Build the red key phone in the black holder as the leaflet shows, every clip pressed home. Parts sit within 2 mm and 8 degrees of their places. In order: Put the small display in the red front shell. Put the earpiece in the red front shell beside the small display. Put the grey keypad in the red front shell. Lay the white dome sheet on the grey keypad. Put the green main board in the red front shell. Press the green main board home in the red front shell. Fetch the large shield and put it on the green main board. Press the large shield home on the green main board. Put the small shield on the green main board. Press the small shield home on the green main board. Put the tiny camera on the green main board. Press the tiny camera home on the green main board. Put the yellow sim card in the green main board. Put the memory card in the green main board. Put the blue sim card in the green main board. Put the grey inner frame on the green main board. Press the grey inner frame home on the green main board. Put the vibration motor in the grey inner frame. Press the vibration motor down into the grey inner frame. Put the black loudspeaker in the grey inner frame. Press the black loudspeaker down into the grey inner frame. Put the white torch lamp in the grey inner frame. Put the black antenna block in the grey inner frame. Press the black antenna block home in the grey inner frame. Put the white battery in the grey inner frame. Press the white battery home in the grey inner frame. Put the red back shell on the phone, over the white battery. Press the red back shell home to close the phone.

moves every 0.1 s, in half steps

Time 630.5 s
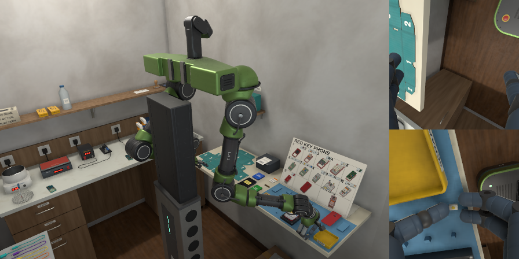C524 R624752493505600502410505456011t500486629i512514630m488513631e523678496 L493727598533589531434545440126t500575645i512426647m488426647e424646536

hold
R500504502
R500506502
R500506502
hold
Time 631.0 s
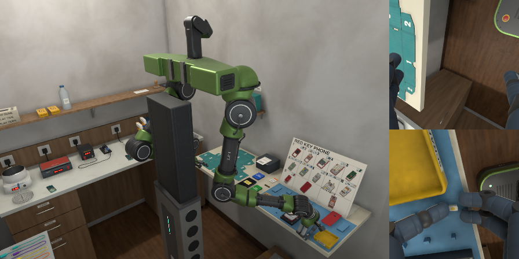C524 R624753493505600502410505456011t500486629i512514630m488513631e523678496 L493727598533589531434545440126t500575645i512426647m488426647e424646536

R500502500
hold
Rt500505500i500495500m500495500
hold
Ri500495500m500495500
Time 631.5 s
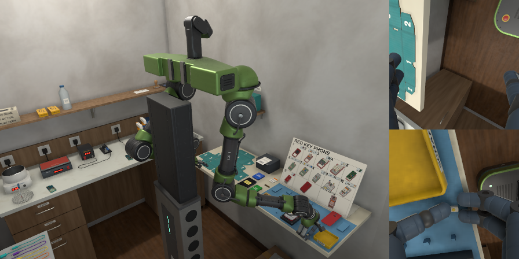C524 R624753493505600502410505456005t500489629i512511631m488511631e523678496 L493727598533589531434545440126t500575645i512426647m488426647e424646536

Rt500505500i500495500m500495500
Rt500499500i500495500m500499500
Rt500501500i500500499m500499499
Rt500502498i500500499m500497497
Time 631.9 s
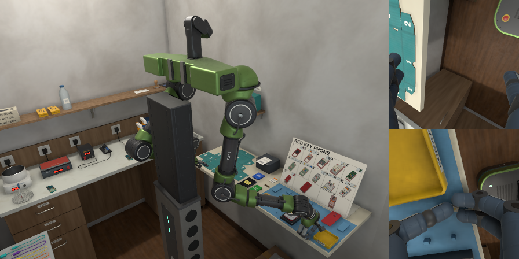C524 R624753493505600502410505456000t500490630i512506631m488510632e523678496 L493727598534589531434545440126t500575645i512426647m488426647e424646536

hold
Rm500497499
Rt500502499
R500498500
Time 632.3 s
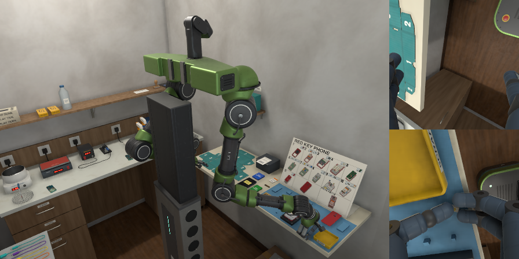C524 R624753493505600502410505456000t500491629i512507630m488510631e523678496 L493727598533589531434545440126t500575645i512426647m488426647e424646536

R500496500
R500492500
R500486502
R500486502
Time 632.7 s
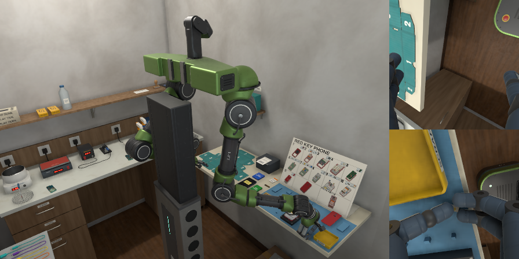C524 R624753493505600502410505456000t500491629i512507630m488510632e523678496 L493727598533589531434545440126t500575645i512426647m488426647e424646536

hold
R500494500
hold
hold
